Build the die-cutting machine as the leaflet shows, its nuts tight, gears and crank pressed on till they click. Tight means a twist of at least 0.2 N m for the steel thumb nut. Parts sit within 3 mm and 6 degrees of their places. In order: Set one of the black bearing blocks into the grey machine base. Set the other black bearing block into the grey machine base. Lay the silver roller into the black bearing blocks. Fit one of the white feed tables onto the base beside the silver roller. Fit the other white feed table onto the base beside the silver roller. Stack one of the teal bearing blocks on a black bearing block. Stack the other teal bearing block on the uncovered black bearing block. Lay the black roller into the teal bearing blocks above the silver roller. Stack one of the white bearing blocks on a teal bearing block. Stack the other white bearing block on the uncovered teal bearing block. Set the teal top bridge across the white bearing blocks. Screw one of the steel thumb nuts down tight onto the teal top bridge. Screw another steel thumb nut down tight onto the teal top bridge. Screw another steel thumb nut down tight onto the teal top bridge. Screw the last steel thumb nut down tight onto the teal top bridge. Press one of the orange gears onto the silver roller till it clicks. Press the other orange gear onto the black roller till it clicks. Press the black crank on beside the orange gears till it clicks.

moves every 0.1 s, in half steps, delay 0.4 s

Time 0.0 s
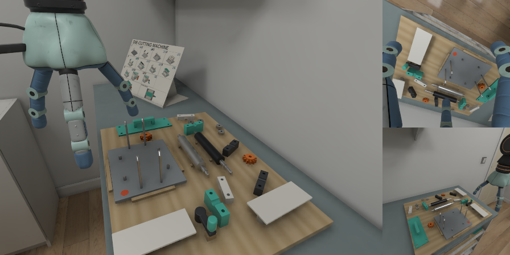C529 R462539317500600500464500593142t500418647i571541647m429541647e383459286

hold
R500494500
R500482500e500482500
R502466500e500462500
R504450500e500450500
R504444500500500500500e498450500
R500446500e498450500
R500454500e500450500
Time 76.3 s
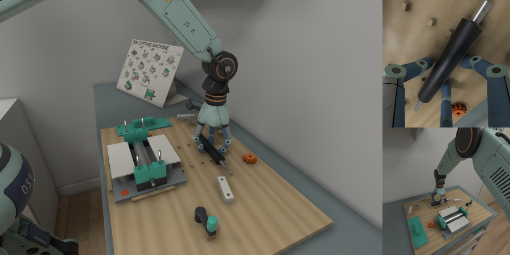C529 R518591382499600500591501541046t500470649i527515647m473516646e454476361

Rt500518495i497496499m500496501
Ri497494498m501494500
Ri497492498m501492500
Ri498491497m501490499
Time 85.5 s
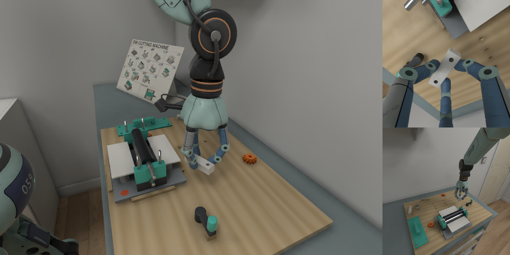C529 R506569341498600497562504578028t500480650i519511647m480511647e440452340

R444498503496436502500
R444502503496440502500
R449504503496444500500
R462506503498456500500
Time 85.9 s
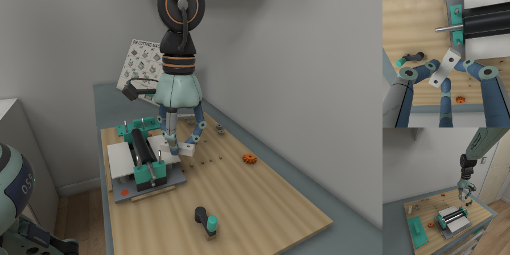C529 R493561341499600493518508598028t500479650i519511647m480511647e428443341

R474506502498470500500
R486504501498484502500
R496502500500496502500
hold
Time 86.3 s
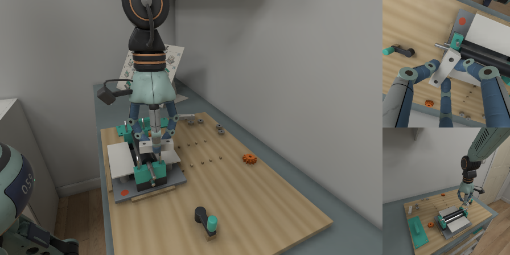C529 R482561342502599490478510597028t500479650i519511647m480511647e419438341

hold
hold
R500504500
R500508500500498502500
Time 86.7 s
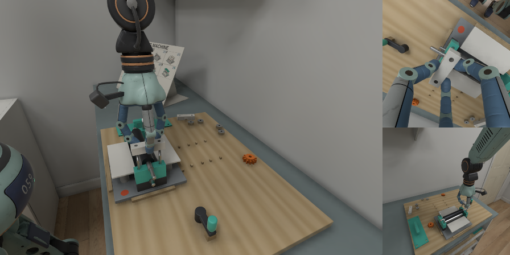C529 R478562342504599490459511591028t500479650i519511647m480511647e416437341

R500508500
R500506500
R500506500
R500508500
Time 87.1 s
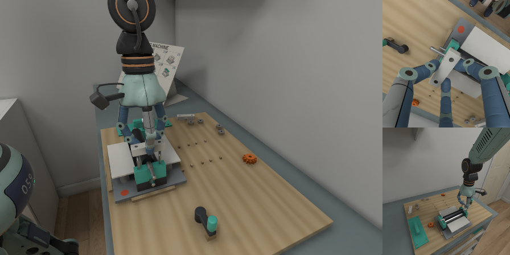C529 R478563342504599490459511591028t500479650i519511647m480511647e417437341

R500510500
R500510500
hold
hold
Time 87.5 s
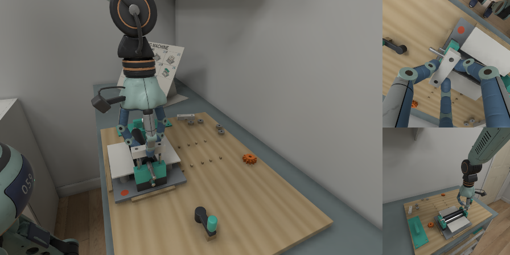C529 R478564342503599490458511590028t500479650i519511647m480511647e418437342

hold
R500520500
R500538500
R500538500
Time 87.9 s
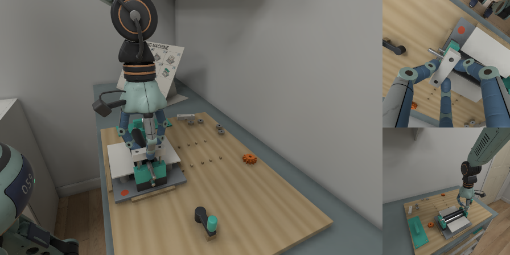C529 R478566342503599490458511590028t500479650i519511647m480511647e419438342

R500526500
R500514500
hold
Ri500500499m500501499
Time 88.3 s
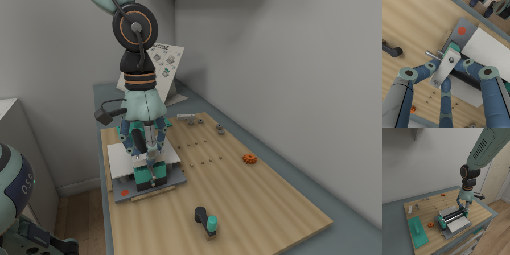C529 R477570342503599490458511590028t500479650i519511647m480511647e422440342

Ri501500499
Rt500506498i501500499
R500500500t500501500i500499500m500498500
R500498502t500498500m499498500
Rt500495500i502500501m497499501
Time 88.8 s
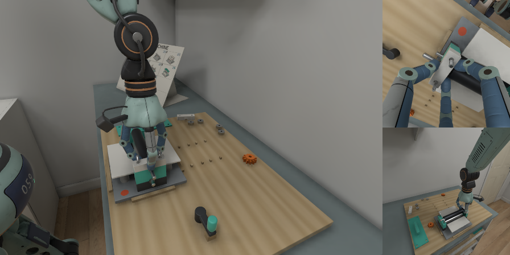C529 R477573342503599490459511590028t500480650i519512647m480511647e425441343

R500494500t500494499i504501500m495501500
R500474500t500485497i511505500m489506500
R501454506t500491497i507503500m493505500
R507452533502502500500t500496498i502501500m498502500
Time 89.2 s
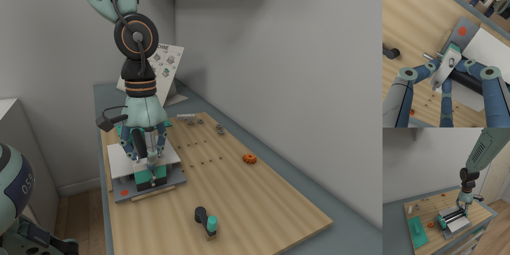C529 R477573342503599490459511590030t500479650i520513647m479512647e425441343

R512466563502506500500t500503499m503499500
R516490586502508500500
R519512596504508502500
R521524600504508502500i499499500
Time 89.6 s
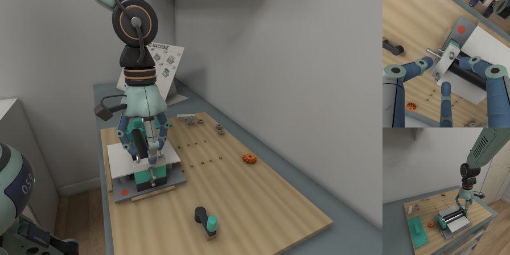C529 R478568343503599490458511590049t500467648i528516647m472516647e421439342

R521526598504510500500
R519524598504510500500
R519524598504510500500
R519524598506508501500
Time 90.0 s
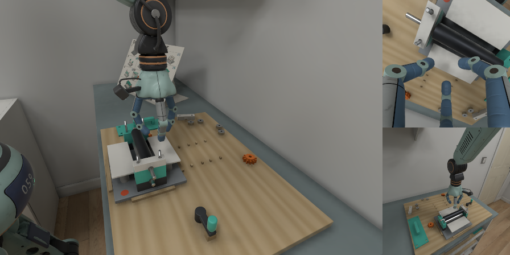C529 R481565359502600491463509593044t500470647i526515647m474515647e422440348

R519526598506508501500
R519524598504510500500
R519524598504510500500
R519524598504508498500
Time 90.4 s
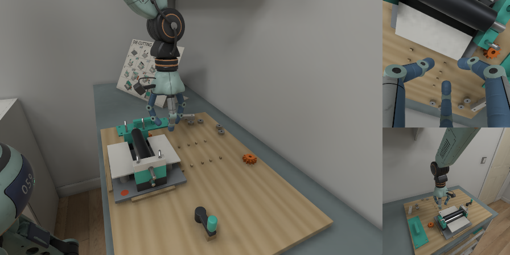C529 R486571383501600493471507595043t500470647i525515647m474515647e429448359

R519526598504508498500
R521526598504510500500
R519524596504510500500
R518522590504508498500
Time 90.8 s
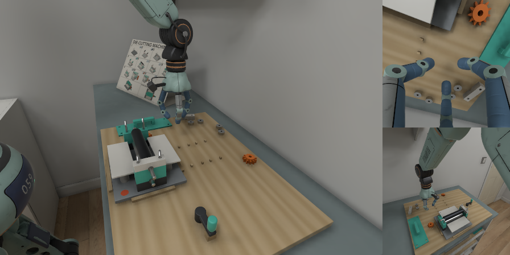C529 R490576405500600495477504597043t500470647i525515647m474515647e434457370

R517520580504506498500
R512516563504506500500
R508510543504504500500
R504506522
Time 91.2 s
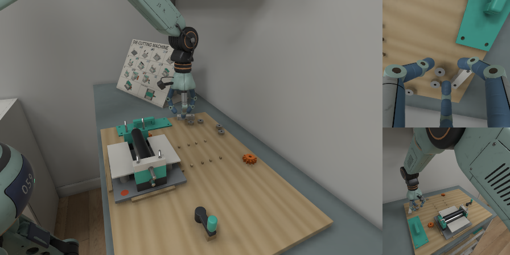C529 R495581426500600497484503599043t500470647i525515647m474515647e438470381

R501502506
hold
hold
R502516500
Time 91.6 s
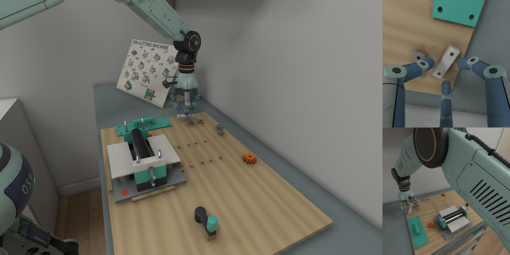C529 R497584438499600499488501599043t500470647i525515647m474515647e440480388

R502532500
R500534500
R500526500
R500514500500500498500
hold
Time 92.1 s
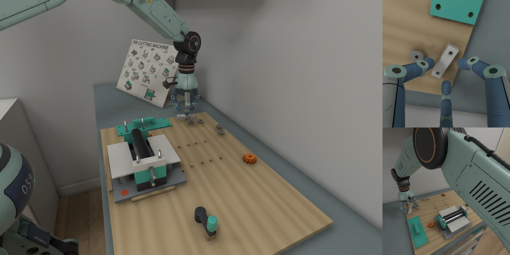C529 R497586439500600500488500599043t500470647i525515647m474515647e441481389

hold
hold
Rt500506501i495497500m505497500
hold
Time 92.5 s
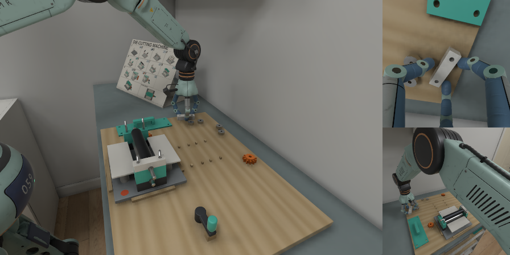C529 R497591439500600500488500599043t500470647i525515647m474515647e442485389

Rt500506501i495497500
Rt500507500m503498500
Rt500508500
Rt500508499
Rt500508499i499499499m502498499
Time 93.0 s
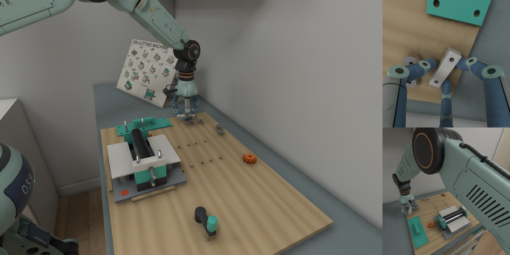C529 R497591439500600500488500599036t500474648i522513647m477513647e441484389

Rt500509498i499498498m502497499
Ri499496498m503495498
Ri498494498m503493498
Ri498492498m504491497
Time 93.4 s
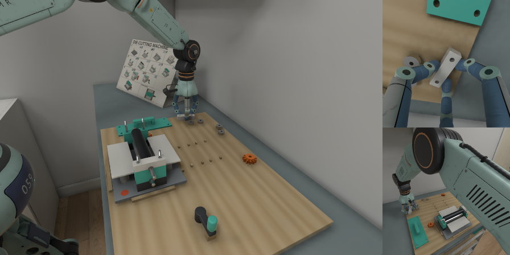C529 R497591439500600500488500599030t500479649i520512647m479513647e441484389

Ri497491498m504490497
R500498498500502500500
R497478494500510500500
R491458485500520500500
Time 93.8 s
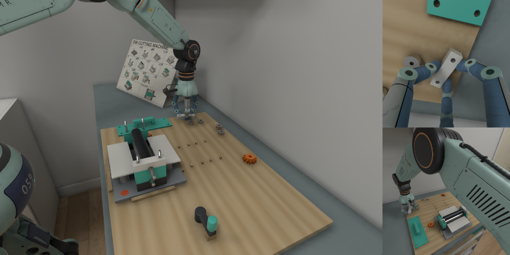C529 R498591439500600500488500599028t500482649i520513646m480513647e441484389

R482454472500538500500
R476464460498554502500
R472470453498564502500
R472472453498564502500
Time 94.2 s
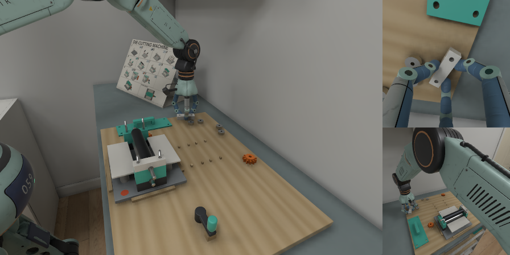C529 R497591438500600500489500599028t500480650i520511646m480511646e441483389

R472472455498564502500
R470472453496566504500
R472474453498564504500
R472474451498566504500
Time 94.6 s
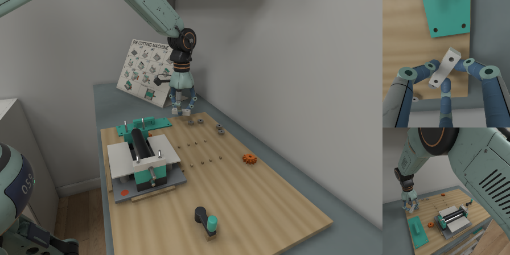C529 R492581430500600499527501596028t500480650i520511646m480511646e437471384

R472474453498564504500
R472472453498566504500
R472472453498564504500
R470472453498566504500
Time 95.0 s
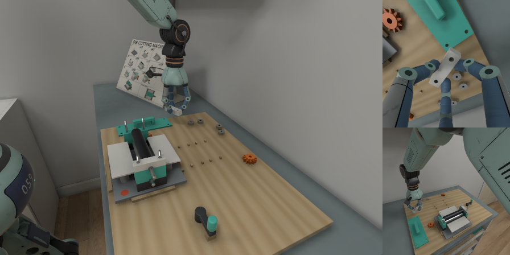C529 R486575420498600498569503572028t500480650i520511646m480511646e433461377

R472474453500566502500
R472474453500566502500
R472474453500564504500
R472474451500564504500
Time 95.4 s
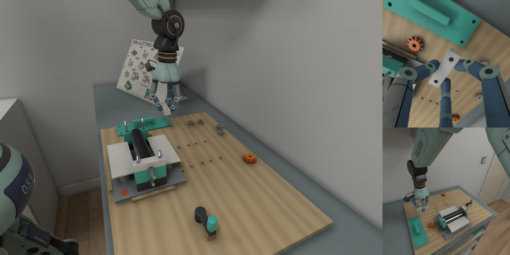C529 R480569410495600499595505531028t500480650i520511646m480511646e429453370

R472480451500564504500
R470486451500566504500
R470494453500566504500
R472500453502564502500
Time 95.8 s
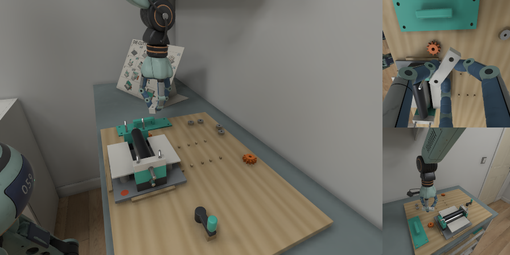C529 R473564400493600502598507483028t500480650i520511646m480511646e423445363

R474502455502560502500
R476502460500556502500
R481506468500544502500
R486506479500530500500
